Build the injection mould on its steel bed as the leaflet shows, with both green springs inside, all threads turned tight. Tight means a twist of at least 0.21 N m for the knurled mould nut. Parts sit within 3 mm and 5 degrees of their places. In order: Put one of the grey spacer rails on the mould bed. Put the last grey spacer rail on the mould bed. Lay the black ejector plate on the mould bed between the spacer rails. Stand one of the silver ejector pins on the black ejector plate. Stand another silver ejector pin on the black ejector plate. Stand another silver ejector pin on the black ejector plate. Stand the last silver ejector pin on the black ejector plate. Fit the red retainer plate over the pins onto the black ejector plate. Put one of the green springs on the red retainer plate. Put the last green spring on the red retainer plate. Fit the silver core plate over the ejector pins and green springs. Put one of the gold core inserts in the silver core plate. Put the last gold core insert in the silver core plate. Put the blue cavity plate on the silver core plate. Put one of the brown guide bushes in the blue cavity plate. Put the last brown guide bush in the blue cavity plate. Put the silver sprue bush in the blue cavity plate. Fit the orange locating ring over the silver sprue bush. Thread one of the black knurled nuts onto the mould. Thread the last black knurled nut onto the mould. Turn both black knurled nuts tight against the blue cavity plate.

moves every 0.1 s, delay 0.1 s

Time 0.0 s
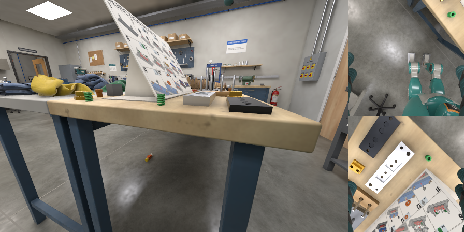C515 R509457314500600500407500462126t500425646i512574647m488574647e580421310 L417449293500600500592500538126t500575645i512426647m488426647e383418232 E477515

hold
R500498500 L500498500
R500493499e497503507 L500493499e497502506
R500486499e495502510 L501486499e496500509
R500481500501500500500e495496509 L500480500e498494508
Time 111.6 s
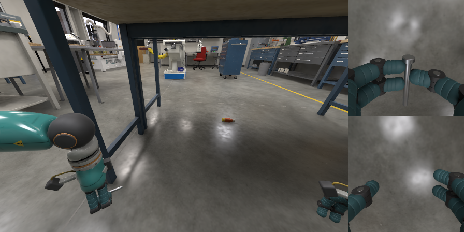C528 R591590273500600501548499588070t500456645i512543647m488543647e637484237 L448592296500600500453500588004t500512629i512492631m488491631e380515271 E508528

R500477501e498481494 L500477501e502481491
R500474500e499478494 L500474500e502480492
R500474500e499478494 L500474500e502479493
R500477500e498480495 L500476500e502480494
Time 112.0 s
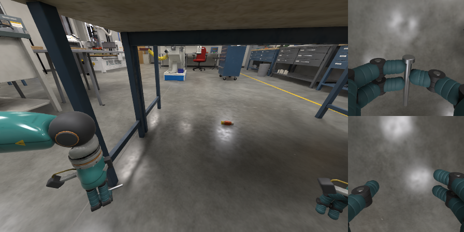C528 R591589274500600501548499588070t500456645i512543647m488543647e637485235 L448591297500600501453499588004t500512629i512492631m488491631e380516268 E508528

R500481500e498483495 L500481500e502481494
R500481500e498483495 L500482500e503481495
R500480500e498482496 L501480500e503481495
R500479500e498482496 L500479500e502480495
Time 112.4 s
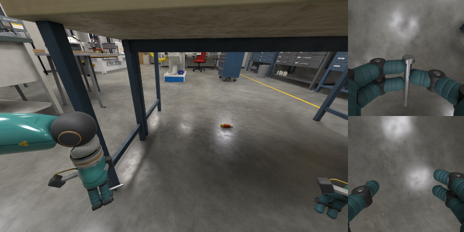C528 R591589274500600501548499588070t500456645i512543647m488543647e636487234 L448592298500600501453499588004t500512629i512492631m488491631e382518267 E508528

R500479500e498481496 L500478500e501480495
R500480500e498482496 L500480500e502481496
R500480500e498482497 L500480501e502481496
R500480500e498482497 L500480500e502481496
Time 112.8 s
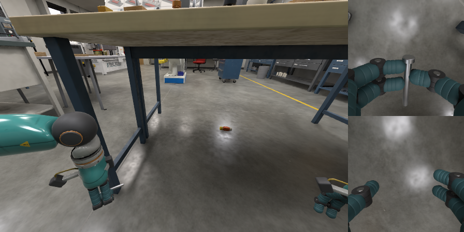C528 R591590275500600501548499588070t500456645i512543647m488543647e635488232 L448592298500600501453499588004t500512629i512492631m488491631e382518265 E508528

R500479500e499481497 L500478500e501480497
R500479500e499481497 L500479500e501481497
R500480500e499482497 L500480500e501481497
R500481500e499482497 L500481500e501482497
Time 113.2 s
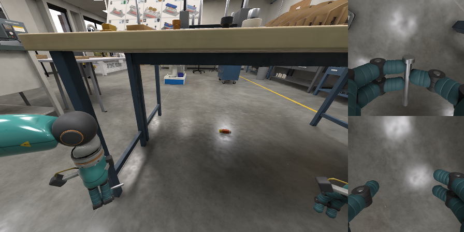C528 R591590275500600501548499588070t500456645i512543647m488543647e635489231 L448592298500600501453499588004t500512629i512492631m488491631e383519263 E508528

R500480501e499482498 L500481500e501482497
R500480500e499482498 L500480500e501482498
R500481500e499482498 L500480500t500497499i500503498m500503498e501482498
R500480500e499482498 L500480500e501481498
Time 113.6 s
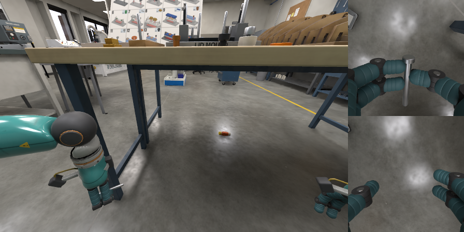C528 R591589274500600501548499588070t500456645i512543647m488543647e634489229 L448592298500600501453499588004t500512629i512492631m488491631e383519262 E508528

R500479500e499481498 L500479500e501481498
R501479501e499480498 L500479500e501481498
R501477501e499479498 L500477501t500497499i500503499e501480498
R500479501e499481498 L500479501m500501500e501480498
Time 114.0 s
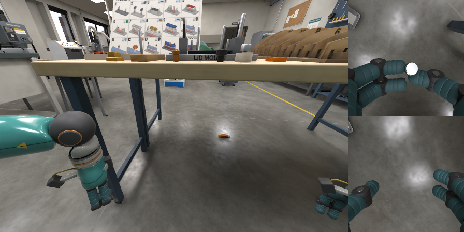C528 R591589274500600501548499588070t500456645i512543647m488543647e634489228 L448591297500600501453499588001t500511629i512492630m488494629e383520260 E508528

R500478501e499480498 L501478501i500504498m500501500e501480498
R500478500e499480497 L500478500e501480498
R500479500e499480497 L500479500m500501500e501479498
R499480500501500500500e498481498 L500480500e501479497
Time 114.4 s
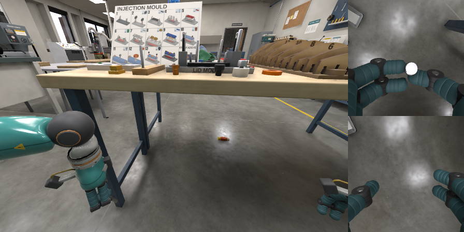C528 R591589273500600501548499588070t500456645i512543647m488543647e633490226 L448591296500600501453499588000t500511630i512492631m488495629e384520258 E508528

R500477501e498479497 L500477501t500497498m500501500e501478497
R500477501e498479497 L500477501e501478497
R500477501e498479497 L500477501501500500500e502477497
R500479500e497480497 L500478500e502477496
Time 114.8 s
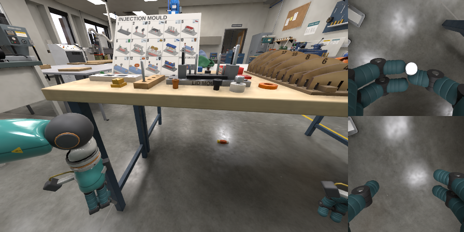C528 R590589272500600502548498588070t500456645i512543647m488543647e632491223 L447592295500600502453499588000t500511630i512492631m488496629e384521256 E508528

R500479500e497481496 L500479500e503477496
R501478500e496480496 L500479500e503477496
R500480500e496481496 L500480500e504478495
R500479500e495481495 L501478501e504477495
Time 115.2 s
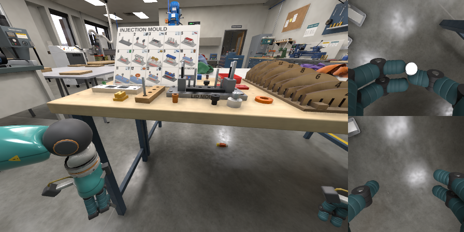C528 R590592271500600502547498588070t500456645i512543647m488543647e630494220 L447594294500600502453498588000t500511630i512492631m488496629e386523253 E508528

R500481499e494482494 L500481499e504477494
R500483499e493483494 L500483499e505478493
R499488498e491487494 L500488498499500500500e507481492
R500491498499500500500e493491495 L499491498e505486493
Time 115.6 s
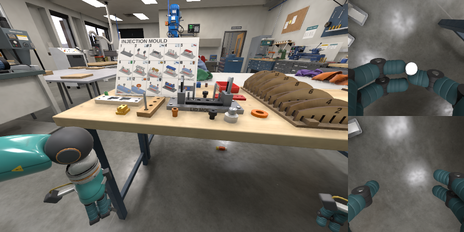C528 R590597269500600502547498588070t500456645i512543647m488543647e627500216 L447600293500600501453499588000t500511630i512492631m488496629e388526249 E508528

R500495497e496495497 L499495497499500500500e503492495
R499500496499500500500e498498499 L499500496e501498497
R500499499 L500499499
R500499500500500500500 L501499500500500500500
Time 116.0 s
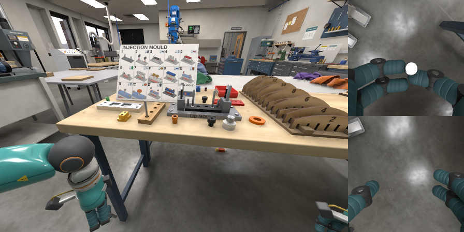C528 R590601268500600500548500588070t500456645i512543647m488543647e626503215 L447603291500600500453500588000t500511630i512492631m488496629e389528247 E508528

hold
hold
hold
R498487502 L495490502500502500500
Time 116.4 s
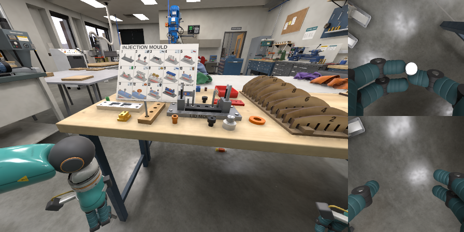C528 R590600268500600500548500588070t500456645i512543647m488543647e626502215 L447603291500600500453500588000t500511630i512492631m488496629e389528247 E508528

R496474503 L489481503500504500500
R494461505 L484473505500506500500
R492454504 L482468505500508500500
R491450505 L479463506500509500500
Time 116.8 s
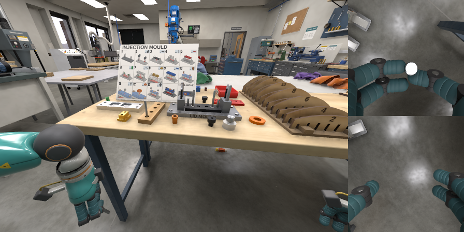C528 R587585269500600501547499588070t500456645i512543647m488543647e629495216 L441593292500600500461500592000t500511630i512492631m488496629e382521248 E508528

R491450505 L478460506500509500500
R492450505 L477460506500510500500
R492448505 L476459506500510500500
R491448504 L476459506499510500500
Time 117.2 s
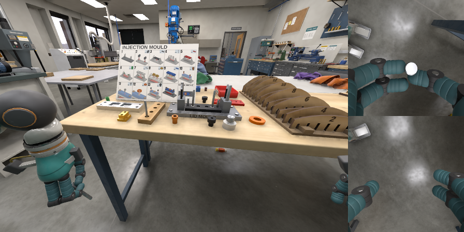C528 R584564271500600501548499588070t500456645i512543647m488543647e631484217 L431576295500600500475500597000t500511630i512492631m488496629e373509248 E508528

R491449504 L477460506499510500500
R491449505 L477460506500510499500
R490450505 L477460506500510499500
R489450506 L477459506500510500500
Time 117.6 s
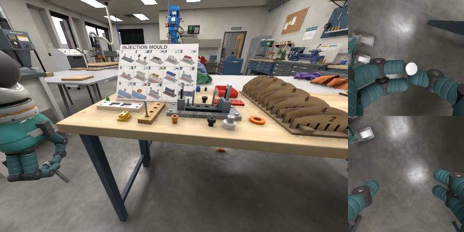C528 R580542273500600501548499588070t500456645i512543647m488543647e631475219 L421559297500600500490500599000t500511630i512492631m488496629e366495247 E508528

R488451507 L477460506500509500500
R486451508 L477460505500509500500
R484452508 L477462505500509500500
R483453509 L479465505500509500500
